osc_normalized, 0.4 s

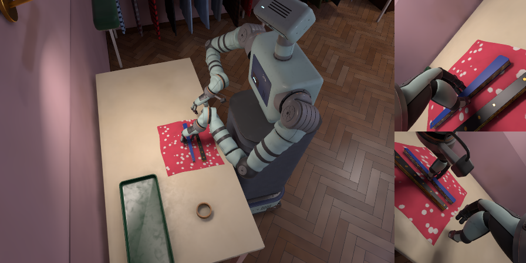R 301 -154 56, 0 0 -100, 100 0 0, 27, tips 13 20 105, 18 59 105, 4 59 106. L 396 -15 19, 1 0 -100, -100 -3 -1, 13, tips 13 -25 104, 19 -50 105, 3 -51 104. Base. Camera 528 728 1133, -14 -57 -81, -97 23 0

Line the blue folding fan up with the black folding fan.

[0.000, 0.000, 0.000, 0.000, 0.000, 0.000, 0.34, 0.000, 0.000, 0.000, 0.000, 0.000, 0.000, 0.000, 0.000, 0.000, 0.001, 0.000, -0.003, 0.000, 0.000, 0.000, 0.67, -0.013, 0.122, 0.042, 0.010, -0.083, 0.030, -0.002, -0.036, 0.012, 0.000, 0.000, 0.000]
